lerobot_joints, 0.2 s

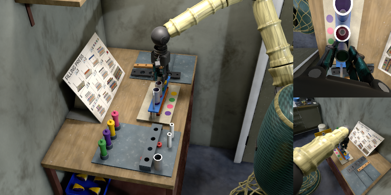R joints 154 32 28 107 -43 -68 -39, 682 -239 164, 0 1 -100, 96 -26 0, 33. Torso joints 475. Camera 405 997 1140, 21 -72 -66, -97 -25 -3
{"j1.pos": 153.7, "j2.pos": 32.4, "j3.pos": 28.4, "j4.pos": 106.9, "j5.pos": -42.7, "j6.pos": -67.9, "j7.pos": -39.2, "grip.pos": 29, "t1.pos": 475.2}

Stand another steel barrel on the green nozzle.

{"j1.pos": 153.4, "j2.pos": 32.3, "j3.pos": 28.2, "j4.pos": 107.3, "j5.pos": -43.0, "j6.pos": -67.1, "j7.pos": -39.0, "grip.pos": 25, "t1.pos": 475.2}
